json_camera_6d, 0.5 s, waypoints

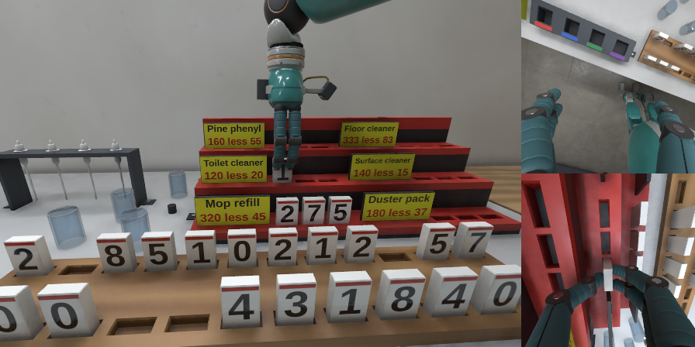R 39 -25 416, -1 96 26, 7 26 -96, 8, tips 0 -13 145, 12 12 146, -12 12 147. L -390 -84 3, 0 95 31, 93 -11 34, 126, tips 0 75 145, 12 -74 147, -12 -74 147. Base. Head -21 18. Camera 216, 0 -95 -31
{"right": {"position": [0.039, -0.025, 0.416], "rotation": [0.997, -0.010, 0.072, 0.072, 0.264, -0.962], "gripper": 0.008, "thumb": [0.000, -0.013, 0.145], "index": [0.012, 0.012, 0.146], "middle": [-0.012, 0.012, 0.147]}, "left": {"position": [-0.390, -0.084, 0.003], "rotation": [-0.359, -0.293, 0.886, 0.933, -0.109, 0.342], "gripper": 0.126, "thumb": [0.000, 0.075, 0.145], "index": [0.012, -0.074, 0.147], "middle": [-0.012, -0.074, 0.147]}, "base": [0.000, 0.000, 0.000], "head": [-0.367, 0.314]}

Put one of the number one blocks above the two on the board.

{"right": {"position": [0.034, -0.041, 0.402], "rotation": [0.997, -0.011, 0.072, 0.072, 0.264, -0.962], "gripper": 0.023, "thumb": [0.000, -0.021, 0.145], "index": [0.012, 0.020, 0.146], "middle": [-0.012, 0.021, 0.147]}, "left": {"position": [-0.390, -0.084, 0.003], "rotation": [-0.359, -0.292, 0.886, 0.933, -0.109, 0.342], "gripper": 0.126, "thumb": [0.000, 0.075, 0.145], "index": [0.012, -0.074, 0.147], "middle": [-0.012, -0.074, 0.147]}, "base": [0.000, 0.000, 0.000], "head": [-0.367, 0.313]}
